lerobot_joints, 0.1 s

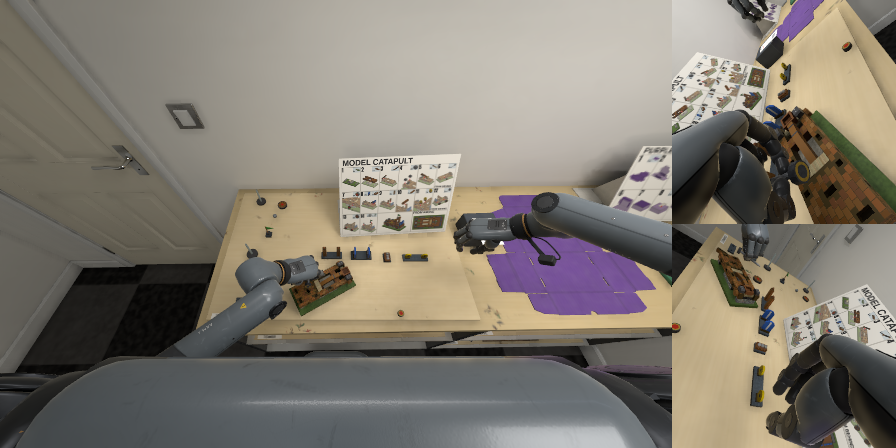R joints 7 92 -34 106 124 -42 -72, 432 -391 183, 1 0 -100, 42 91 0, 19, tips 17 29 124, 25 64 125, 6 65 125, -13 40 67. L joints -11 40 -44 122 23 -43 -20, 377 83 97, 20 1 -98, -42 90 -8, 0, tips 16 -36 107, 24 -52 109, 6 -45 64, -14 -43 57. Torso joints 871. Base. Head 0 56. Camera 121 0 774, 56 0 -83, 0 -100 0
{"right_j1.pos": 6.8, "right_j2.pos": 92.0, "right_j3.pos": -34.3, "right_j4.pos": 106.2, "right_j5.pos": 123.7, "right_j6.pos": -42.1, "right_j7.pos": -71.5, "right_grip.pos": 20, "right_thumb_x.pos": 16.9, "right_thumb_y.pos": 29.4, "right_thumb_z.pos": 123.5, "right_index_x.pos": 25.1, "right_index_y.pos": 64.4, "right_index_z.pos": 124.7, "right_middle_x.pos": 5.6, "right_middle_y.pos": 65.1, "right_middle_z.pos": 124.8, "right_ring_x.pos": -13.1, "right_ring_y.pos": 40.3, "right_ring_z.pos": 66.6, "left_j1.pos": -10.9, "left_j2.pos": 40.0, "left_j3.pos": -43.7, "left_j4.pos": 122.4, "left_j5.pos": 22.6, "left_j6.pos": -42.7, "left_j7.pos": -20.1, "left_grip.pos": 0, "left_thumb_x.pos": 16.1, "left_thumb_y.pos": -36.0, "left_thumb_z.pos": 107.1, "left_index_x.pos": 24.4, "left_index_y.pos": -52.3, "left_index_z.pos": 109.2, "left_middle_x.pos": 5.6, "left_middle_y.pos": -45.0, "left_middle_z.pos": 63.6, "left_ring_x.pos": -13.6, "left_ring_y.pos": -42.8, "left_ring_z.pos": 56.7, "t1.pos": 870.9, "forward.pos": 0.0, "left.pos": 0.0, "turn_left.pos": 0.0, "pan.pos": -0.1, "tilt.pos": 55.9}

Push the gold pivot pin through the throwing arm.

{"right_j1.pos": 6.9, "right_j2.pos": 91.9, "right_j3.pos": -34.3, "right_j4.pos": 106.1, "right_j5.pos": 123.7, "right_j6.pos": -42.1, "right_j7.pos": -71.6, "right_grip.pos": 19, "right_thumb_x.pos": 17.0, "right_thumb_y.pos": 29.3, "right_thumb_z.pos": 123.5, "right_index_x.pos": 24.8, "right_index_y.pos": 64.1, "right_index_z.pos": 124.7, "right_middle_x.pos": 5.6, "right_middle_y.pos": 65.2, "right_middle_z.pos": 125.1, "right_ring_x.pos": -13.3, "right_ring_y.pos": 40.3, "right_ring_z.pos": 66.3, "left_j1.pos": -14.4, "left_j2.pos": 23.5, "left_j3.pos": -47.0, "left_j4.pos": 117.5, "left_j5.pos": 1.3, "left_j6.pos": -48.6, "left_j7.pos": -10.2, "left_grip.pos": 0, "left_thumb_x.pos": 17.9, "left_thumb_y.pos": -40.7, "left_thumb_z.pos": 105.2, "left_index_x.pos": 23.4, "left_index_y.pos": -46.7, "left_index_z.pos": 106.0, "left_middle_x.pos": 5.6, "left_middle_y.pos": -44.5, "left_middle_z.pos": 63.9, "left_ring_x.pos": -13.5, "left_ring_y.pos": -42.9, "left_ring_z.pos": 56.7, "t1.pos": 870.9, "forward.pos": 0.0, "left.pos": 0.0, "turn_left.pos": 0.0, "pan.pos": -0.1, "tilt.pos": 55.9}
